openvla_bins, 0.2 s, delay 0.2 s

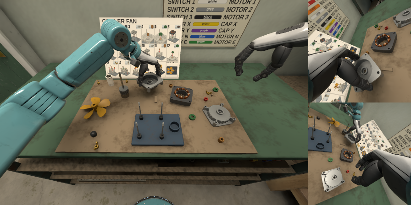R 288 -88 343, 0 67 74, -70 -53 48, 30, tips 15 24 124, 23 69 125, 6 69 125. L -21 -107 507, 0 67 74, -74 50 -44, 91, tips 15 4 125, 24 -102 126, 6 -101 125. Base. Head 0 48. Camera 399, 0 -67 -74

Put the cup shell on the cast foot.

128 128 128 128 128 128 81 128 128 128 128 128 128 128 128 128 129 140 94 128 147 149 201 128 128 128 128 128 128 128 128 128 128 128 128 128 128
